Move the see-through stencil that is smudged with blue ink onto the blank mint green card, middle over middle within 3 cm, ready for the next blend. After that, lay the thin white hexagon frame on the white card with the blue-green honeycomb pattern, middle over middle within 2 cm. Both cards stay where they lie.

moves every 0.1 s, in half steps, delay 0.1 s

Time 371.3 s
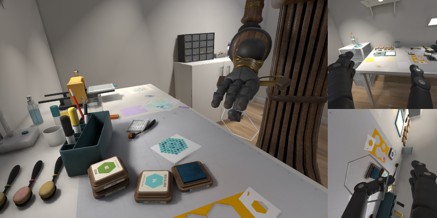C521 R534546334455555429470416454040t500516625i523574647m500574646r477573647e596503453 L663509274416507447449518584126t500576645i523426647m500426647r477426647e739496386

R408500509497512502500
R408498509498512504500
R413500509499512503500
R417502508498512501500
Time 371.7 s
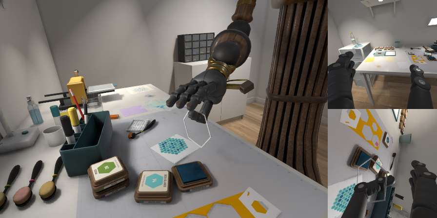C521 R513546336448552433468415459040t500516625i523574647m500574646r477573647e583500451 L663509274416507447449518584126t500576645i523426647m500426647r477426647e739496386

R428504507498510501500
R436506505499508503500
R443508505499508503500
R452508505498506501500
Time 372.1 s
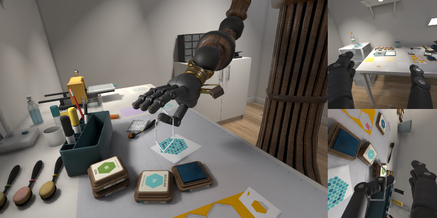C521 R497547337442551436466414462040t500516625i523574647m500574646r477573647e574496446 L663509274416507447449518584126t500576645i523426647m500426647r477426647e739496386

R465506504498504501500
R477504504
R489500502500502500500
hold
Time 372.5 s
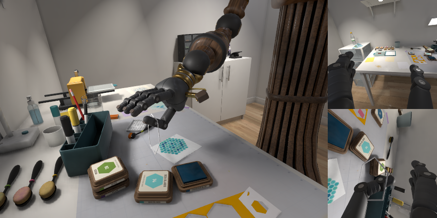C521 R490549338441550437465414464040t500516625i523574647m500574646r477573647e570494443 L663509274416507447449518584126t500576645i523426647m500426647r477426647e739496386

hold
hold
hold
hold
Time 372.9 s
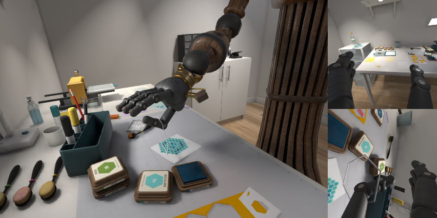C521 R490549338440550438465414464040t500516626i523574647m500574646r477573647e570494443 L663509274416507447449518584126t500576645i523426647m500426647r477426647e739496386

hold
hold
hold
hold
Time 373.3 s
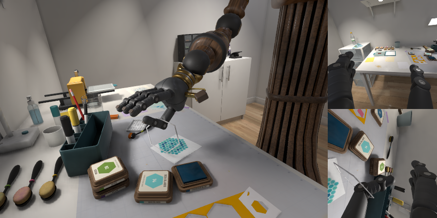C521 R490549338440550438465414464040t500516626i523574647m500574646r477573647e570494443 L663509274416507447449518584126t500576645i523426647m500426647r477426647e739496386

hold
hold
hold
hold
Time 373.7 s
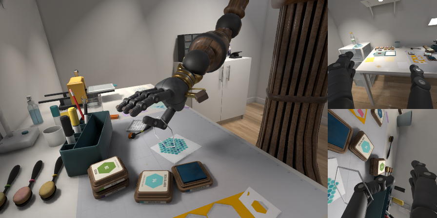C521 R490549338440550438465414464040t500516626i523574647m500574646r477573647e570494443 L663509274416507447449518584126t500576645i523426647m500426647r477426647e739496386

hold
hold
hold
hold
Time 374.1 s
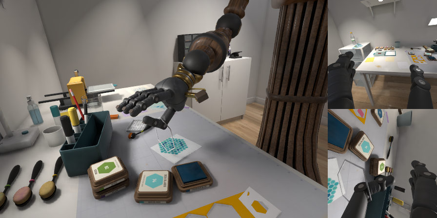C521 R490549338440550438465414464040t500516626i523574647m500574646r477573647e570494443 L663509274416507447449518584126t500576645i523426647m500426647r477426647e739496386

hold
hold
hold
hold
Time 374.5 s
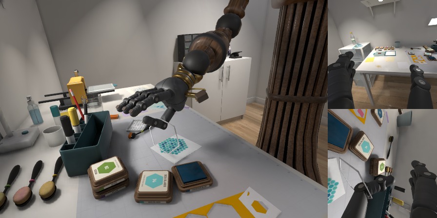C521 R490549338440550438465414464040t500516626i523574647m500574646r477573647e570494443 L663509274416507447449518584126t500576645i523426647m500426647r477426647e739496386

hold
hold
hold
hold
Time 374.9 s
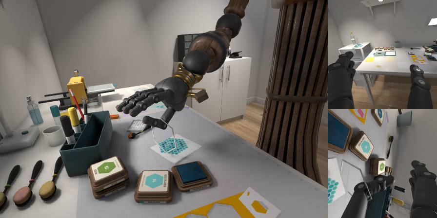C521 R490549338440550438465414464040t500516626i523574647m500574646r477573647e570494443 L663509274416507447449518584126t500576645i523426647m500426647r477426647e739496386

hold
hold
hold
hold
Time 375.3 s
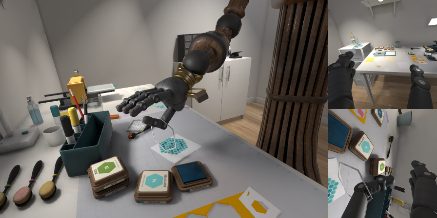C521 R490549338440550438465414464040t500516626i523574647m500574646r477573647e570494443 L663509274416507447449518584126t500576645i523426647m500426647r477426647e739496386

hold
hold
hold
hold
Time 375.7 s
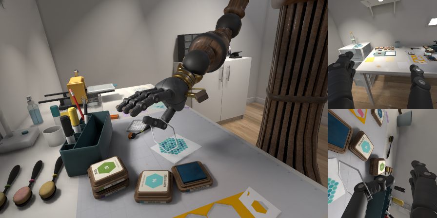C521 R490549338440550438465414464040t500516626i523574647m500574646r477573647e570494443 L663509274416507447449518584126t500576645i523426647m500426647r477426647e739496386

hold
hold
hold
hold
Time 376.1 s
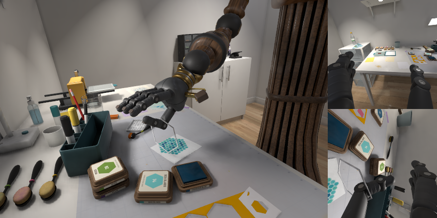C521 R490549338440550438465414464040t500516626i523574647m500574646r477573647e570494443 L663509274416507447449518584126t500576645i523426647m500426647r477426647e739496386

hold
hold
hold
hold
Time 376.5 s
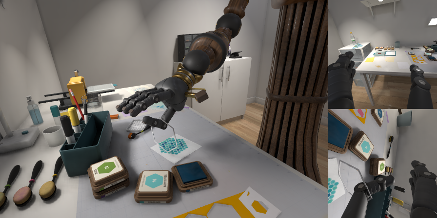C521 R490549338440550438465414464040t500516626i523574647m500574646r477573647e570494443 L663509274416507447449518584126t500576645i523426647m500426647r477426647e739496386

hold
hold
hold
hold
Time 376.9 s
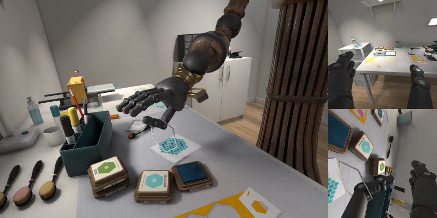C521 R490549338440550438465414464040t500516626i523574647m500574646r477573647e570494443 L663509274416507447449518584126t500576645i523426647m500426647r477426647e739496386

hold
hold
R502506503502500499500
R506512506504500495500
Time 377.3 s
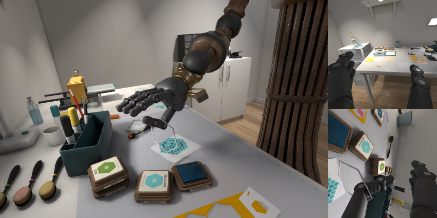C521 R490549338440550438465414464040t500516626i523574647m500574646r477573647e570494443 L663509274416507447449518584126t500576645i523426647m500426647r477426647e739496386

R509520508508500493500
R511524512511500491500
R516526516514500488500
R518524520516500484500
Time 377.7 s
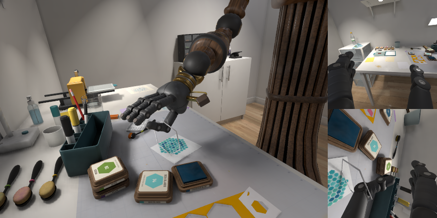C521 R492554340443558441460419458040t500516626i523574647m500574646r477573647e570494443 L663509274416507447449518584126t500576645i523426647m500426647r477426647e739496386

R520522523520500482500
R521520525520500479500
R523520524522500478500
R521518520521500481500
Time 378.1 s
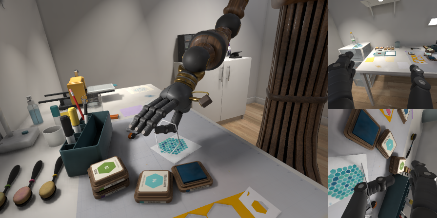C521 R497559346453573451449432447040t500516626i523574647m500574646r477573647e569494444 L663509274416507447449518584126t500576645i523426647m500426647r477426647e739496386

R518518520521500481500
R515518519520500482500
R512514514514500485500
R508512509512500489500
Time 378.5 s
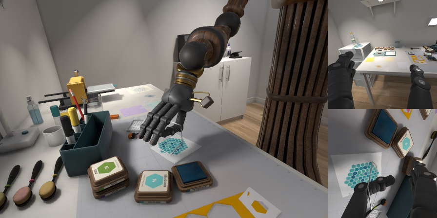C521 R501564350464586463441448438040t500516626i523574647m500574646r477573647e568493441 L663509274416507447449518584126t500576645i523426647m500426647r477426647e739496386

R503506505
R503500501
hold
hold
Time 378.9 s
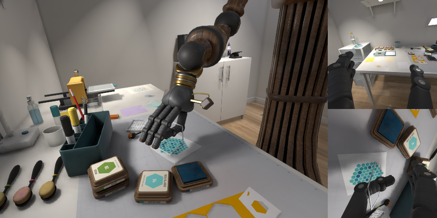C521 R502565351467588466439453436040t500516626i523574647m500574646r477573647e567492440 L663509274416507447449518584126t500576645i523426647m500426647r477426647e739496386

Rt500492508
Rt500479516
Rt500479515
Rt500480512
Rt500482507
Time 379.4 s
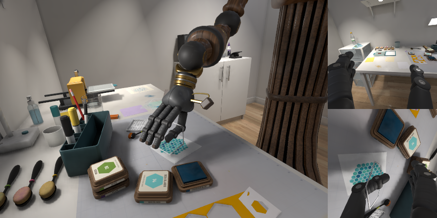C521 R502565351467588466439453436054t500503637i523574647m500574646r477573647e567492440 L663509274416507447449518584126t500576645i523426647m500426647r477426647e739496386

Rt500483505
Rt500484503
Rt500485502
Rt500485501
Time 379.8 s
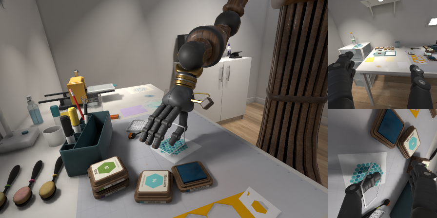C521 R502565351467588466439453436072t500484644i523574647m500574646r477573647e567492440 L663509274416507447449518584126t500576645i523426647m500426647r477426647e739496386

Rt500486500
Rt500486500
Rt500490499
Rt500494499
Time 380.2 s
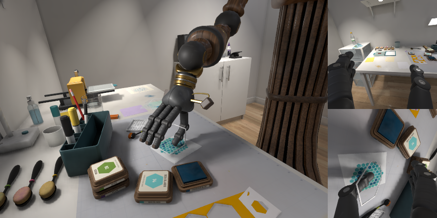C521 R502565351467588466439453436087t500469645i523574647m500574646r477573647e567492440 L663509274416507447449518584126t500576645i523426647m500426647r477426647e739496386

hold
R501498502t500500499
R506498506
R510500513
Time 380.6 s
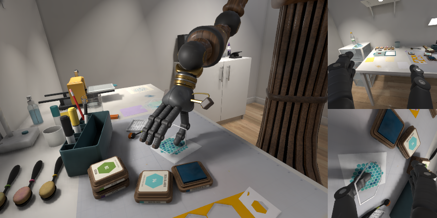C521 R502565351467588466439453436093t500464644i523574647m500574646r477573647e567492440 L663509274416507447449518584126t500576645i523426647m500426647r477426647e739496386

R514500517
R518500520
R519500521
R520500523
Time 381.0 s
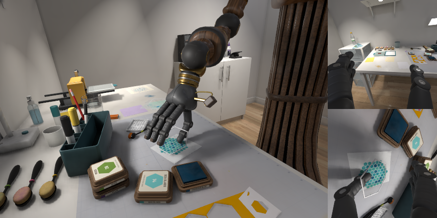C521 R505565354467588466439453436092t500465644i523574647m500574646r477573647e569494445 L663509274416507447449518584126t500576645i523426647m500426647r477426647e739496386

R521498520
R521498520
R519498521
R519492521498500501500
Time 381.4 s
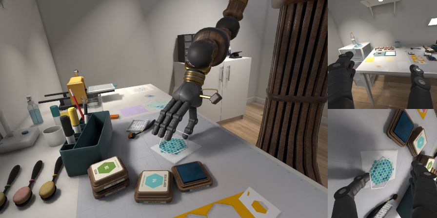C521 R510565359467588466439453436092t500465644i523574647m500574646r477573647e571496451 L663509274416507447449518584126t500576645i523426647m500426647r477426647e739496386

R523478524497500502500
R526462529494500506500
R532446535488500511500
R540436542484500516500
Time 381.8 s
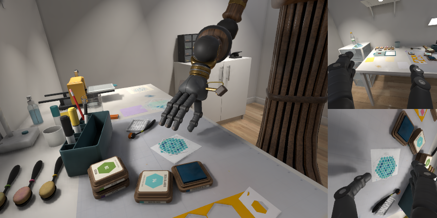C521 R515560364465586464440450438092t500465644i523574647m500574646r477573647e574497461 L663509274416507447449518584126t500576645i523426647m500426647r477426647e739496386

R547434549479500519500
R547438549479500519500
R540450542482500517500
R528466528486500512500
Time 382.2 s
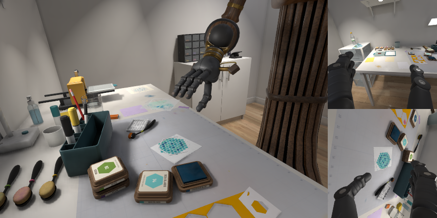C521 R524546374454575452448434446092t500465643i523574647m500574646r477573647e579496482 L663509274416507447449518584126t500576645i523426647m500426647r477426647e739496386

R511484512
R501496502
hold
hold
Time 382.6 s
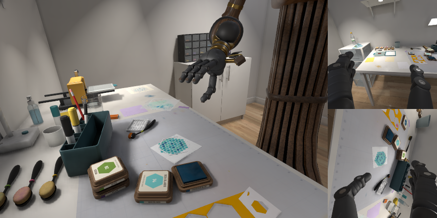C521 R528541377450570448451428450092t500465643i523574647m500574646r477573647e582495489 L663509274416507447449518584126t500576645i523426647m500426647r477426647e739496386

hold
hold
hold
hold
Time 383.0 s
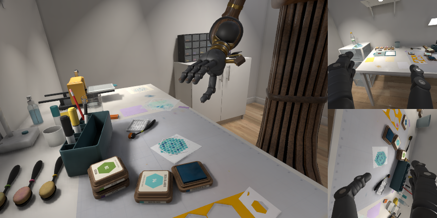C521 R528541377450570448451428450092t500465643i523574647m500574646r477573647e582495489 L663509274416507447449518584126t500576645i523426647m500426647r477426647e739496386

hold
hold
hold
hold
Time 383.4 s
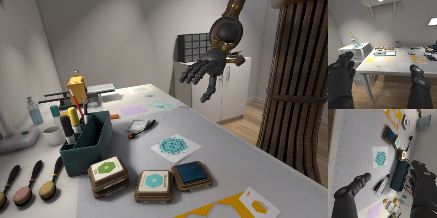C521 R528541377450570448451428450092t500465643i523574647m500574646r477573647e582495489 L663509274416507447449518584126t500576645i523426647m500426647r477426647e739496386

hold
hold
hold
hold
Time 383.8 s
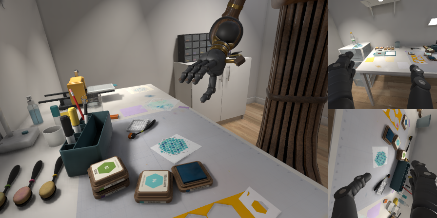C521 R528541377450570448451428450092t500465643i523574647m500574646r477573647e582495489 L663509274416507447449518584126t500576645i523426647m500426647r477426647e739496386

done
